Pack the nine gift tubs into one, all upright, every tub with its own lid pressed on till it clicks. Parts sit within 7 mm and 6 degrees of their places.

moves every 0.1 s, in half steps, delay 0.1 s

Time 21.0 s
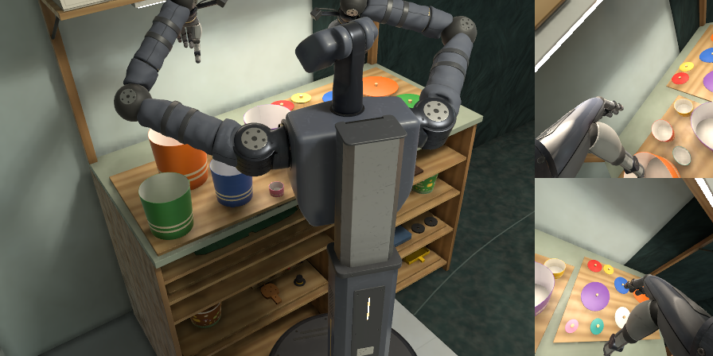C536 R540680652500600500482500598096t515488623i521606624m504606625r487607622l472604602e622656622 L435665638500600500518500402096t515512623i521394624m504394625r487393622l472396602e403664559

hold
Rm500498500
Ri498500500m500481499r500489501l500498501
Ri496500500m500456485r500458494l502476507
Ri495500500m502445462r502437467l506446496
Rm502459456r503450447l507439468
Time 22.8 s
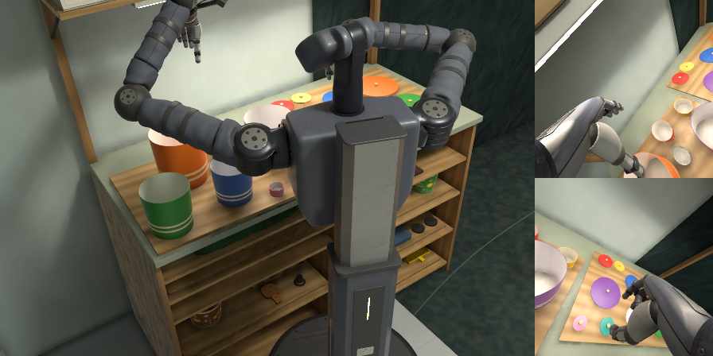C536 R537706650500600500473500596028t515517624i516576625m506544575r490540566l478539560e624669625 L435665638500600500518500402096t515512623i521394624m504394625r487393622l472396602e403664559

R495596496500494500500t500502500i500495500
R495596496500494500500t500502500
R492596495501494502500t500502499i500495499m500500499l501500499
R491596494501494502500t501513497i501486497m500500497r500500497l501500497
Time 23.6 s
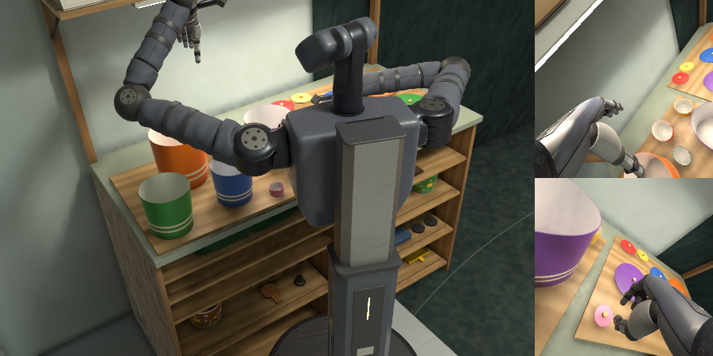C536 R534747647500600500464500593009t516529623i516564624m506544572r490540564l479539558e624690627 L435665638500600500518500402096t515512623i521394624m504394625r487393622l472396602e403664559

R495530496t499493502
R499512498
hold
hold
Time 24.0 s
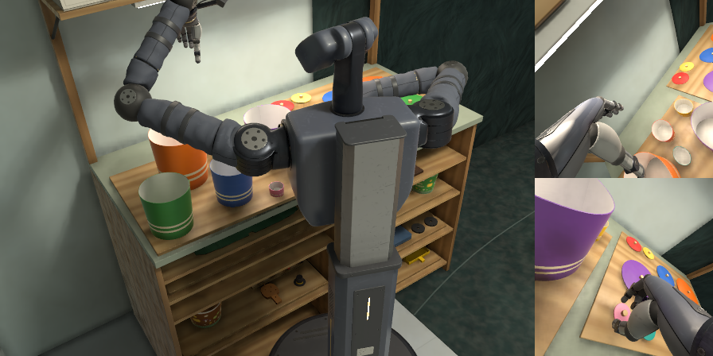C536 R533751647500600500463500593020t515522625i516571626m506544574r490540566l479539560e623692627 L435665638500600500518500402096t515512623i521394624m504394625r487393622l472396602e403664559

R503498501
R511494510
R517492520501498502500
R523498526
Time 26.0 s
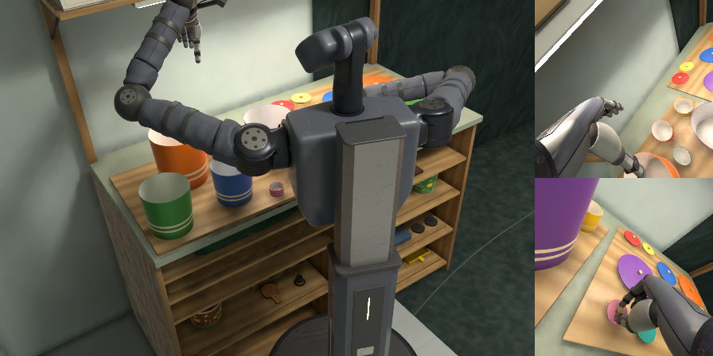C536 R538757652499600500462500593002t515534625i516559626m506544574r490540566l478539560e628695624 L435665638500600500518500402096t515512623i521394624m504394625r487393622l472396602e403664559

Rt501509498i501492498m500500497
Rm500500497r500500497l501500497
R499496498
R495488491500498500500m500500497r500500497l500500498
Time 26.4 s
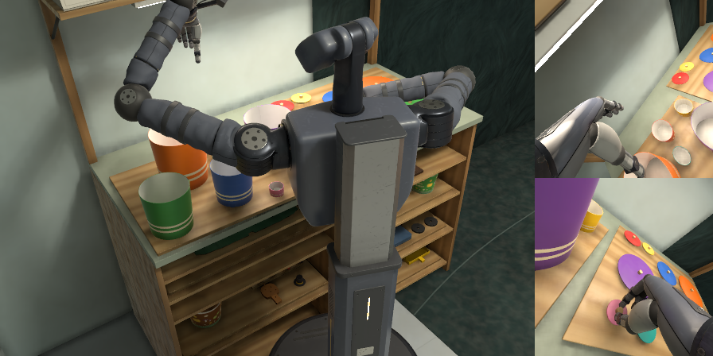C536 R538757652499600500462500593002t515534625i516559626m506544570r490540562l479539556e628695625 L435665638500600500518500402096t515512623i521394624m504394625r487393622l472396602e403664559

R490474480500494500500
R480454463500484500500m500500497r500501498l500501498
R470438448500474500500
R467430443500468500500
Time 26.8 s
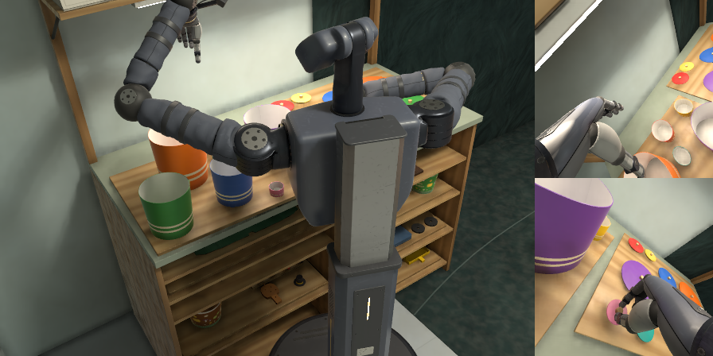C536 R534748645499600500452500588002t515534625i516559626m506544567r490541560l479540554e627690625 L435665638500600500518500402096t515512623i521394624m504394625r487393622l472396602e403664559

R469426442500464500500
R469424446500464500500
R470426448500464500500
R472434447499464498500
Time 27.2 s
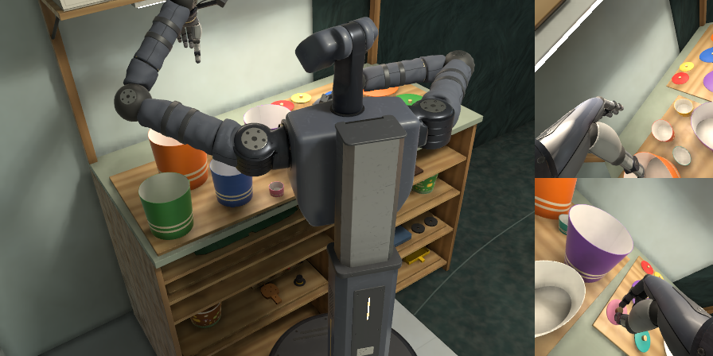C536 R527732632500600500430499571002t515534625i516559626m506544567r490541560l479540554e625681626 L435665638500600500518500402096t515512623i521394624m504394625r487393622l472396602e403664559

R471448445497464499500e486460504
R467470443498464501500e481476507
R467490443500468500500
R472506451500476500500
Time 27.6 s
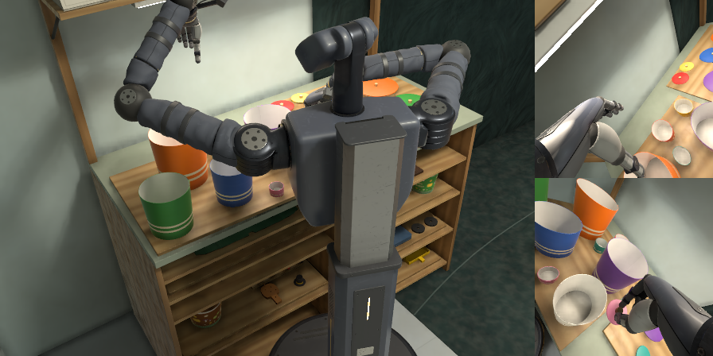C536 R520724620500600500414500551002t515534625i516559626m506544567r490541560l479540554e620676628 L435665638500600500518500402096t515512623i521394624m504394625r487393622l472396602e403664559

R480514463498484501500
R490512480
hold
R500500500
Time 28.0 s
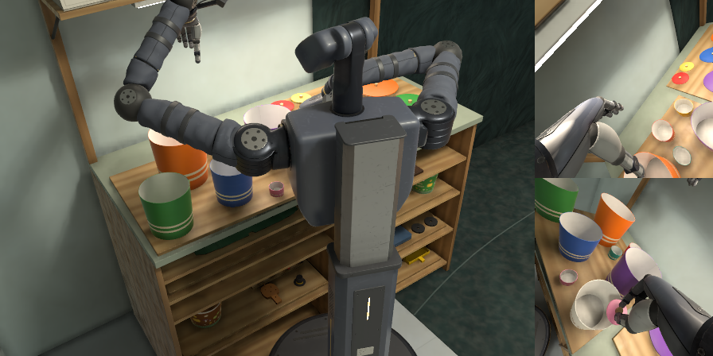C536 R518726615500600499410500544002t515534625i516559626m506544567r490541560l479540554e617677629 L435665638500600500518500402096t515512623i521394624m504394625r487393622l472396602e403664559

hold
B500500501
B498500509
B495500524
B492500540
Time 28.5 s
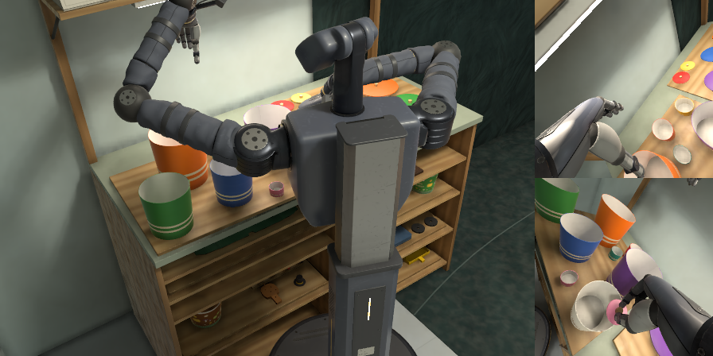C536 R515726614500600499409500542002t515534625i516559626m506544567r490541560l479540554e614677631 L432665635500600500521500402096t515512623i521394624m504394625r487393622l472396602e403664554

R497498495 L495498491 B490499553
B488499563
B486499568
B486499567
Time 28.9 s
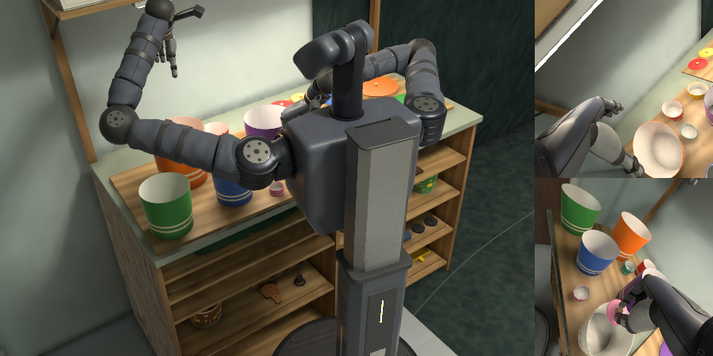C536 R500726603500600499403500524002t515534625i516559626m506544567r490541560l479540554e595677638 L414665608500600500539500408096t515512623i521394624m504394625r487393622l472396602e401664524

R502500499 B488499562
B490499553
B492500541
B494500525
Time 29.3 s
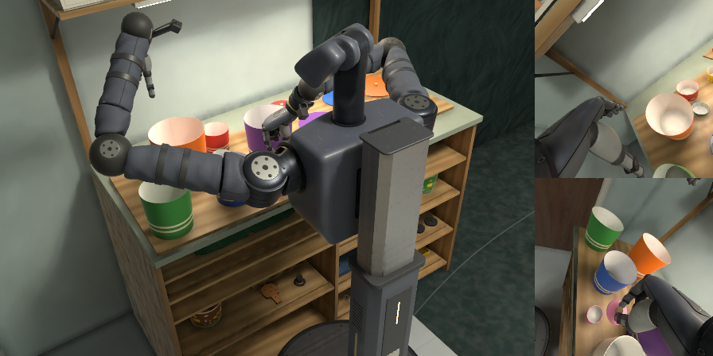C536 R489726591500600499400500508002t515534625i516559626m506544567r490541560l479540554e576677642 L403665581500600500553500415096t515512623i521394624m504394625r487393622l472396602e404664497

R502500503 L503500505 B498500510
R505500504501500502500
L501500506
hold
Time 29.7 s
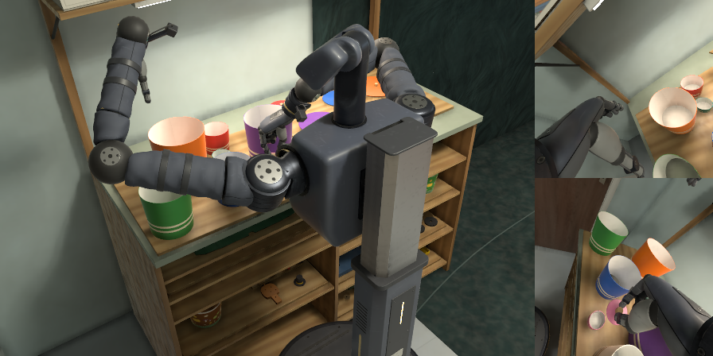C536 R488726590500600500400500506002t515534625i516559626m506544567r490541560l479540554e574677642 L403665579500600500555500416096t515512623i521394624m504394625r487393622l472396602e405664494

hold
hold
hold
hold
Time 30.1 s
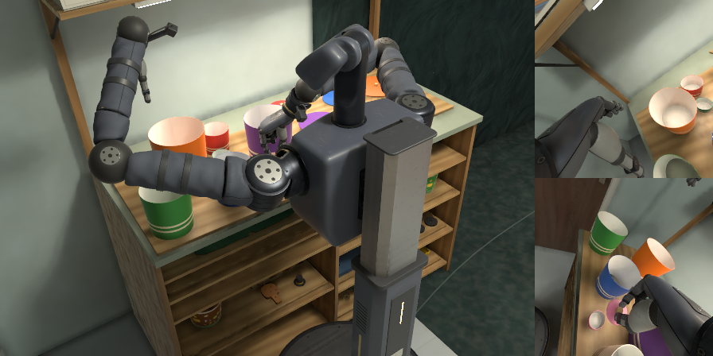C536 R488726590500600500400500506002t515534625i516559626m506544567r490541560l479540554e575677642 L403665579500600500555500416096t515512623i521394624m504394625r487393622l472396602e405664494

R500504500500494500500
R499512498500486500500
R499528498500478500500
R499544498500470500500
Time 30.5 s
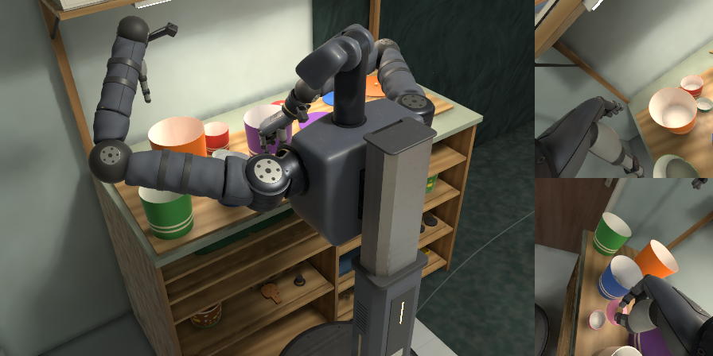C536 R488729590500600500400500496002t515534625i516559626m506544567r490541560l479540554e576680642 L403665579500600500555500416096t515512623i521394624m504394625r487393622l472396602e405664494

R500556500500468500500
R498558501500470500500
R499548498500476500500
R499534498500484500500
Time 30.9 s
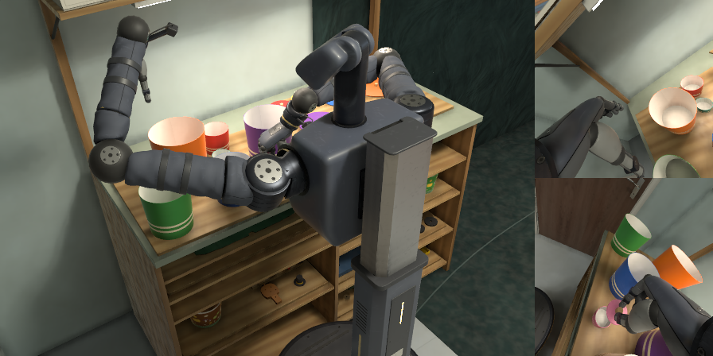C536 R488741590500600500403500474002t515534625i516559626m506544567r490541560l479540554e577687643 L403665579500600500555500416096t515512623i521394624m504394625r487393622l472396602e405664494

R500518500500492500500
hold
hold
hold
R502514496
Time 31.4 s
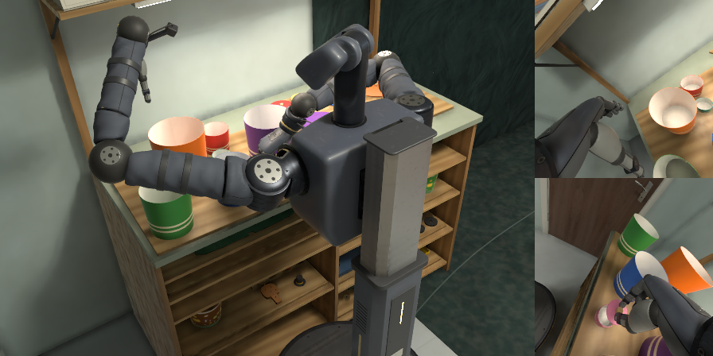C536 R488744590500600500404500471002t515534625i516559626m506544567r490541560l479540554e577688642 L403665579500600500555500416096t515512623i521394624m504394625r487393622l472396602e405664494

R507530496
R505532497
R502524499
R502516499
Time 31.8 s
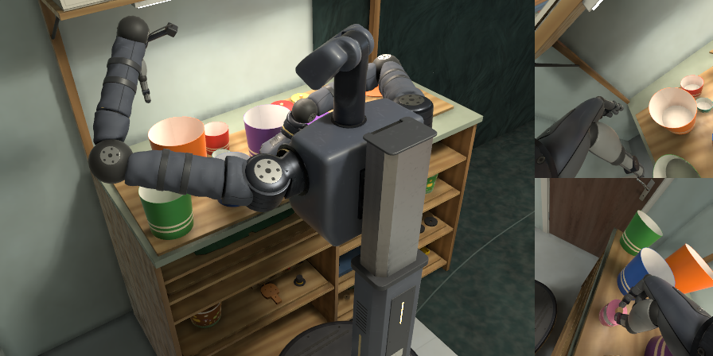C536 R489749589500600500404500471002t515534625i516559626m506544567r490541560l479540554e577692642 L403665579500600500555500416096t515512623i521394624m504394625r487393622l472396602e405664494

R500512500
R500512500
R500514500
R500516500
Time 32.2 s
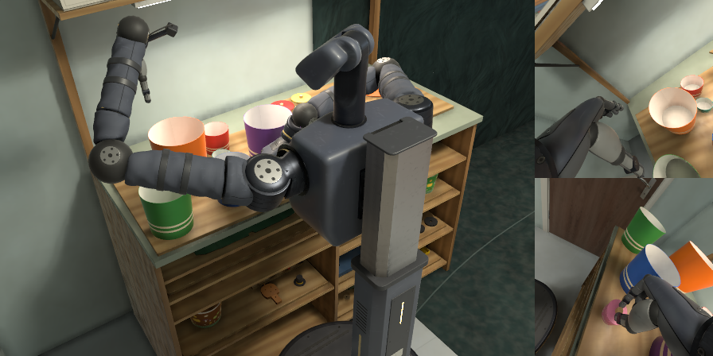C536 R489752589500600500404500471002t515534625i516559626m506544567r490541560l479540554e577694642 L403665579500600500555500416096t515512623i521394624m504394625r487393622l472396602e405664494

R502520499
R503526501
R503532501
R501534502
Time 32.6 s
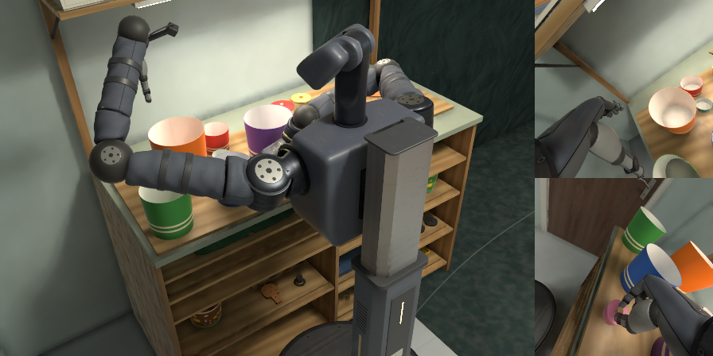C536 R489753589499600500404499471002t515534625i516558626m506544567r490541560l479540554e577695642 L403665579500600500555500416096t515512623i521394624m504394625r487393622l472396602e405664494

hold
R503534501
hold
R503532501
R503520501
R503508501
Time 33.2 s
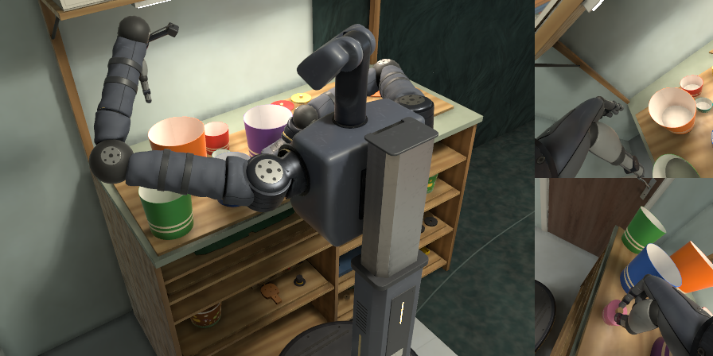C536 R488753589499600500404499471002t515534625i516558626m506544567r490541560l479540554e577694642 L403665579500600500555500416096t515512623i521394624m504394625r487393622l472396602e405664494

R503500501
R503492501
R502478499e502476503
R500462500e499466503
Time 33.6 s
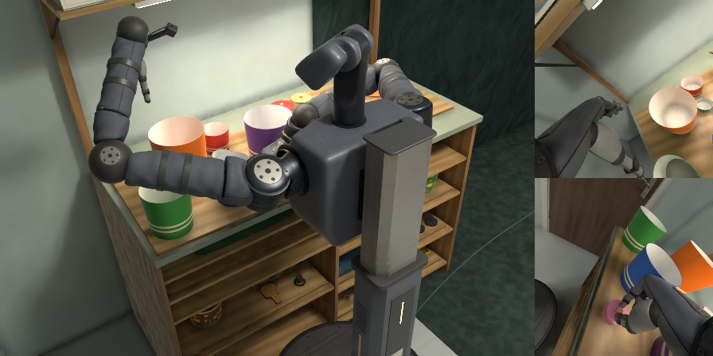C536 R489751589500600500404500471002t515534625i516558626m506544567r490541560l479540554e577692642 L403665579500600500555500416096t515512623i521394624m504394625r487393622l472396602e405664494

R497444502e502462503
R494428506500502500500
R489412509500504500500
R485404514500506500500
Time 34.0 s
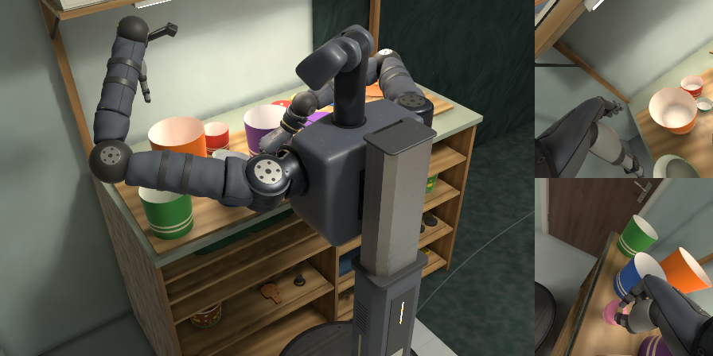C536 R488738590500600500404500472002t515534625i516558626m506544567r490541560l479540554e577682642 L403665579500600500555500416096t515512623i521394624m504394625r487393622l472396602e405664495

R475404525500512500500
R463412535500518500500
R453434543500526500500
R448458546499532498500e468468494
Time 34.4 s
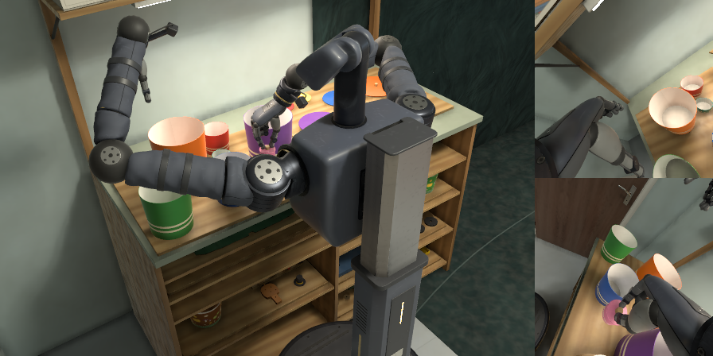C536 R481718596500600500401500483002t515534625i516558626m506544567r490541560l479540554e574672641 L403665579500600500555500416096t515512623i521394624m504394625r487393622l472396602e405664495

R448478548500534500500e465476493
R451492546501534502500e464480491
R453504543501536502500e465490493
R455512542500536500500
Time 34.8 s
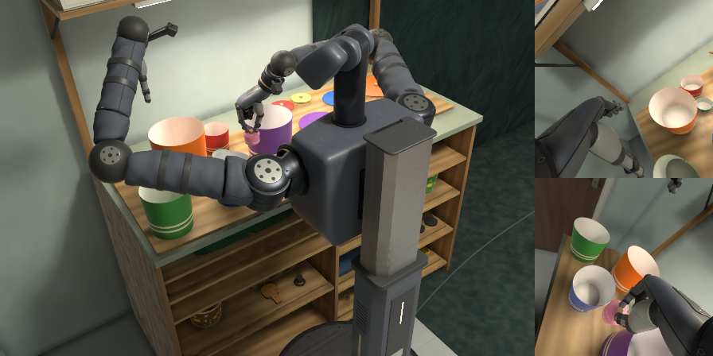C536 R470713606500600500400500509002t515534625i516558626m506544567r490541560l479540554e566668640 L403665579500600500555500416096t515512623i521394624m504394625r487393622l472396602e405664494

R455516542500536500500
R453520543501536502500
R452524544503536501500
R451528546502534499500
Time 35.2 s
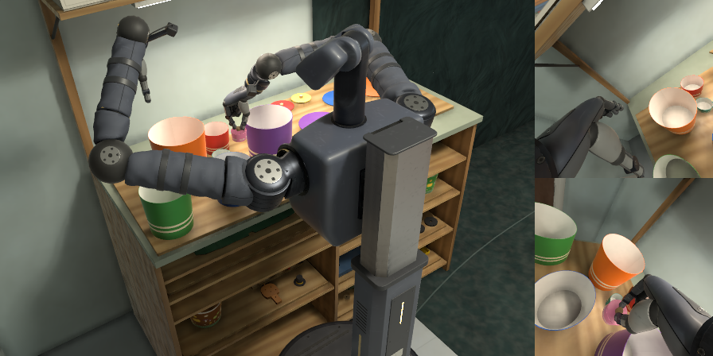C536 R459717616500600499407500536002t515534625i516558626m506544567r490541560l479540554e556669638 L403665579500600500555500416096t515512623i521394624m504394625r487393622l472396602e405664494

R446540550500534500500
R444552551501532502500
R453560543501524502500
R468560531501514502500
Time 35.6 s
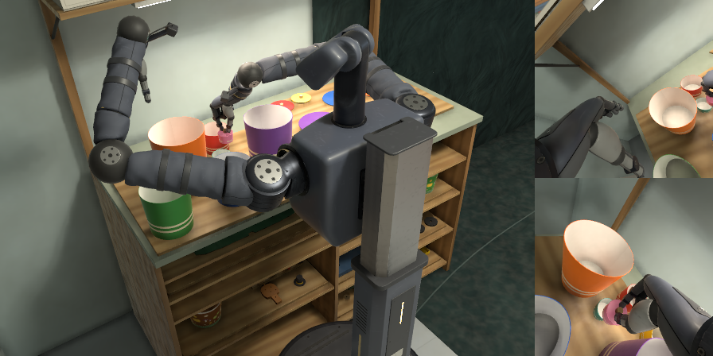C536 R448727626500600499418500558002t515534625i516558626m506544567r490541560l479540554e545674635 L403665579500600500555500416096t515512623i521394624m504394625r487393622l472396602e405664494

R483550518501506502500
R494538506
R500520500500502500500
hold
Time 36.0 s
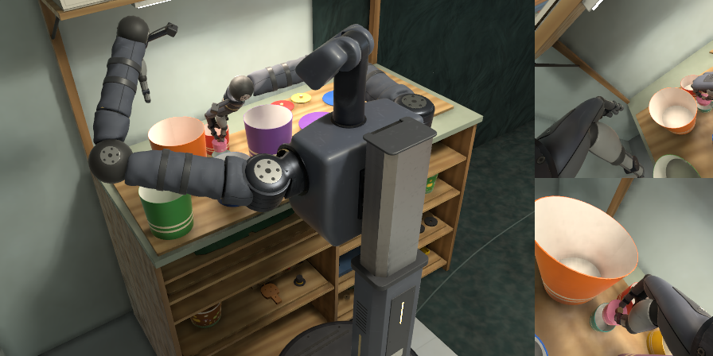C536 R444737630500600500421500561002t515534625i516558626m506544567r490541560l479540554e542679634 L403665579500600500555500416096t515512623i521394624m504394625r487393622l472396602e405664494

hold
R500514500
R501530502t500508498r500501499
R503544501
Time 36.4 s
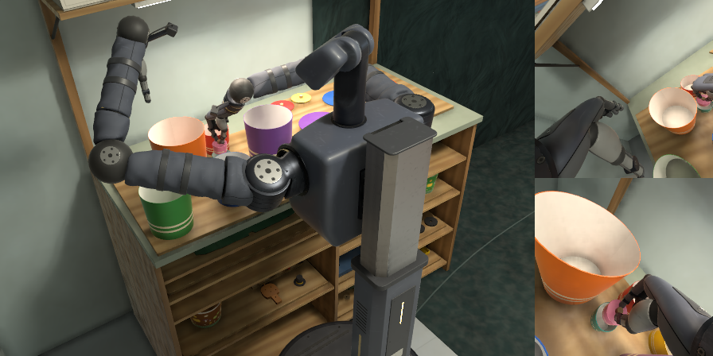C536 R444739630500600499421500562002t515534625i516558626m506544567r490541560l479540554e542681634 L403665579500600500555500416096t515512623i521394624m504394625r487393622l472396602e405664494

R502550499
R499548498
R500536500
R501522502
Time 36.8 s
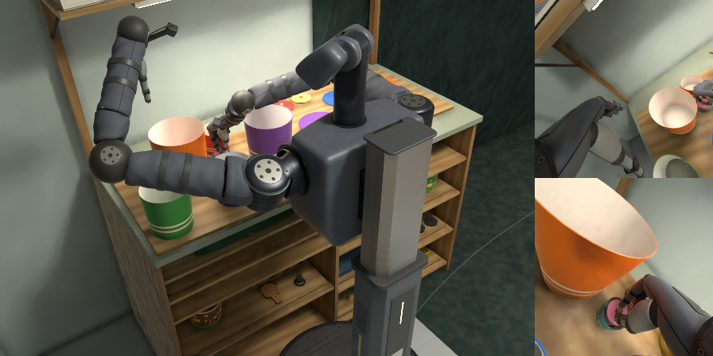C536 R444749630500600499421500562002t515534625i516558626m506544567r490542559l479540553e541686634 L403665579500600500555500416096t515512623i521394624m504394625r487393622l472396602e405664494

R501512502501500502500
hold
hold
hold
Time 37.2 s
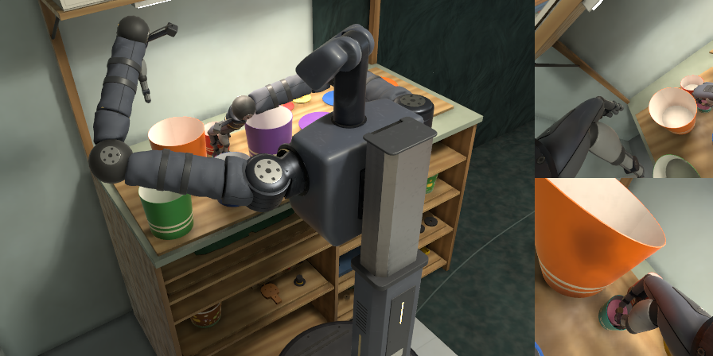C536 R444751630499600500421499562002t515534625i516558626m506544567r490542559l479540553e542687634 L403665579500600500555500416096t515512623i521394624m504394625r487393622l472396602e405664494

Rt500506498i501494498
R500500500t500502499i500498499
R500496500t500499500i500501500
R500492500t500498500i500502500
R500486500t500497500i499503500
R502478499t500496500i499504500
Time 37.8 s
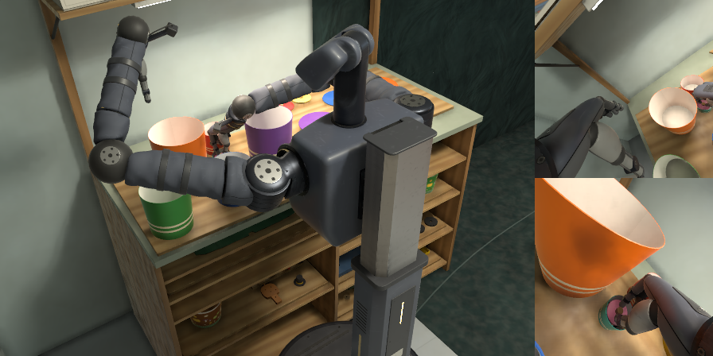C536 R444750630500600500421500562005t514532625i516560626m506544567r490542559l479540553e542686634 L403665579500600500555500416096t515512623i521394624m504394625r487393622l472396602e405664494

R502464499t500493500i499509500m500500502r500499503l500500502
R503448501i500507500r500499505
R508424502t501497499m500500502
R516406504i500501499m500500502r500499504l500500502
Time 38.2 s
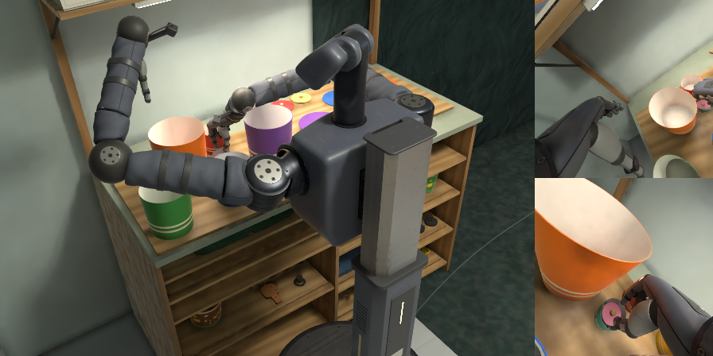C536 R445741630499600500421500562015t514526625i515568626m506544568r490541562l478540555e543679634 L403665579500600500555500416096t515512623i521394624m504394625r487393622l472396602e405664494

R530400507499502498500m500500502r500500502
R542404512499504498500m500500502r500500502l500500502
R560414517500506500500m500500502l500500502
R574430521500508500500m500500502
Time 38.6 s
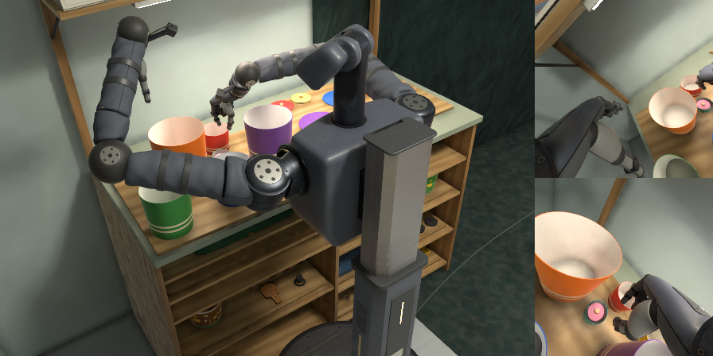C536 R452720632499600500423500563015t515526624i515568625m506544571r490540566l478540557e553668637 L403665579500600500555500416096t515512623i521394624m504394625r487393622l472396602e405664494

R586448525500510500500i500499500m500500502
R597468528499512498500m500500502
R603486531499514498500l501499501
R603500531499516498500
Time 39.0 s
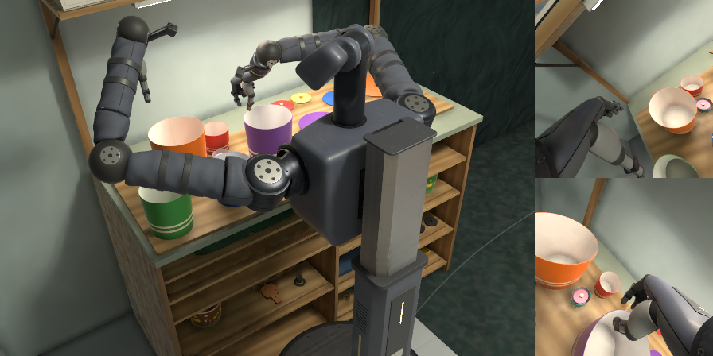C536 R472710638499600500428499570015t515526624i515568625m507544573r490540566l478540559e572665640 L403665579500600500555500416096t515512623i521394624m504394625r487393622l472396602e405664494

R603510531499516498500m500500501
R601518532500516500500e596508495
R600524530502516499500
R599528528499516498500
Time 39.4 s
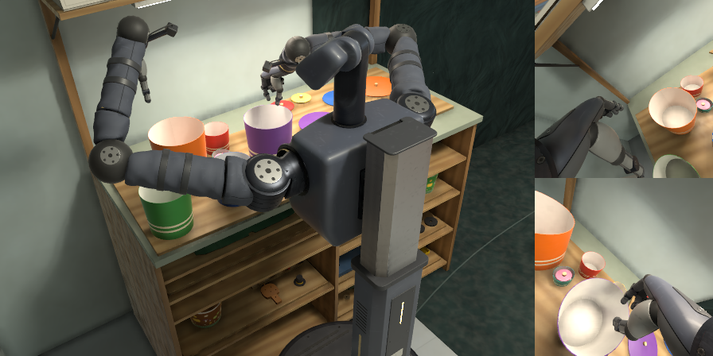C536 R495712645499600501437499578015t515526624i515568625m507544574r490540566l479539559e594667639 L403665579500600500555500416096t515512623i521394624m504394625r487393622l472396602e405664494

R599536528499516498500
R595540529499516498500
R592544528499516498500
R591550526500514500500
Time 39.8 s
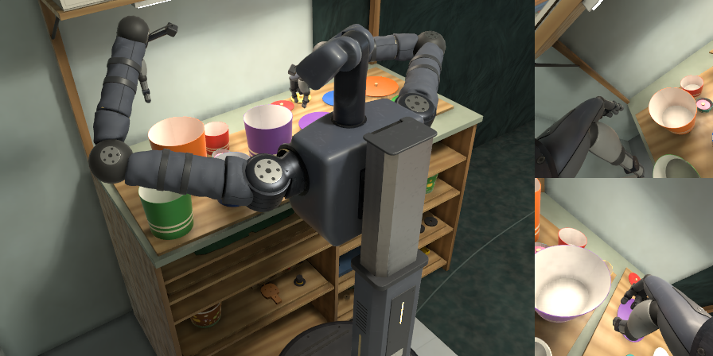C536 R516720651499600500447500585015t515526624i515568625m507544574r490540566l479539559e613674634 L403665579500600500555500416096t515512623i521394624m504394625r487393622l472396602e405664494

R590554525502514499500
R586558525502512499500
R583562524499510498500
R580566524499510498500
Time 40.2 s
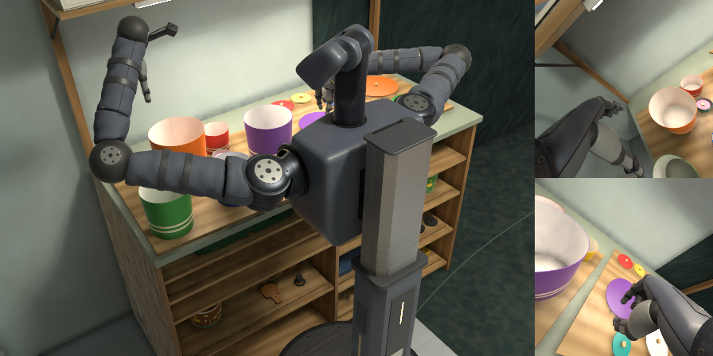C536 R535733657500600501456499590015t515526624i515568625m507544574r490540566l479539559e629682625 L403665579500600500555500416096t515512623i521394624m504394625r487393622l472396602e405664494

R575570522500508500500
R568568519500506500500
R554556516500506500500
R535538511
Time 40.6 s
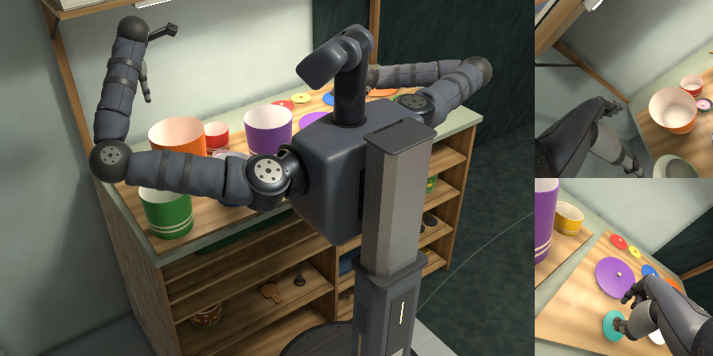C536 R551747661500600500461500592015t515526624i515568625m507544574r490540566l479539559e639686616 L403665579500600500555500416096t515512623i521394624m504394625r487393622l472396602e405664494

R518520506
hold
hold
hold
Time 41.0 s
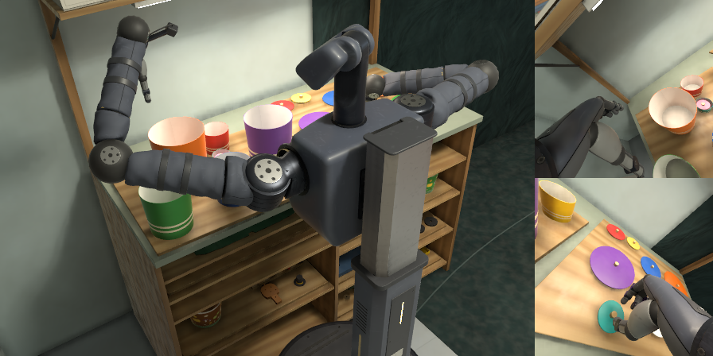C536 R555751663500600500462500592015t515526624i515568625m507544574r490540566l479539559e640687615 L403665579500600500555500416096t515512623i521394624m504394625r487393622l472396602e405664494

hold
R501514497t500503500i500497500
R502530496502500499500t500504500i500496500
R503530498
R502522499t500503500i500496500
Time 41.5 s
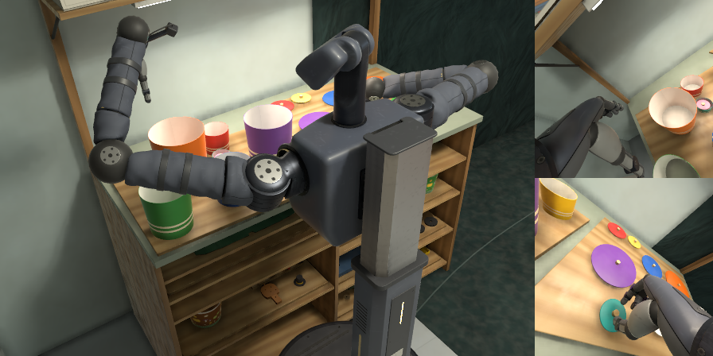C536 R555755662500600501462499592011t515528624i515565625m507544574r490540566l479539559e640687615 L403665579500600500555500416096t515512623i521394624m504394625r487393622l472396602e405664494

R500512500t500503500i500496500
Ri500496500
Rt499503500i500496500
Rt500503500i501496500
